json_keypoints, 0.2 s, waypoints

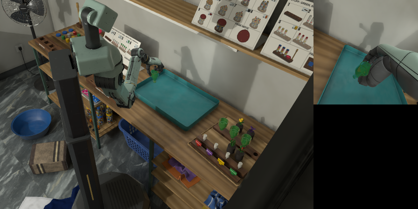R 512 488 167, 11 1 -99, 98 15 11, 51, tips 20 20 149, 31 90 150, 8 90 150, -13 51 67. Base. Camera -116 -1086 1400, 28 68 -68, 93 -36 3
{"arm": {"points": [499.3, 486.6, 286.7, 477.5, 482.5, 163.6, 547.0, 492.9, 171.2], "thumb": [20.3, 20.2, 148.5], "index": [30.8, 89.7, 150.1], "middle": [7.5, 90.3, 149.6], "ring": [-13.3, 51.5, 67.3]}, "base": [0.0, 0.0, 0.000]}

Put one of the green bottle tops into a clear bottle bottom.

{"arm": {"points": [457.4, 520.9, 293.3, 442.7, 517.8, 171.0, 497.6, 526.8, 177.0], "thumb": [20.2, 33.2, 146.6], "index": [29.7, 83.5, 148.6], "middle": [8.1, 83.6, 147.8], "ring": [-13.3, 50.7, 67.8]}}
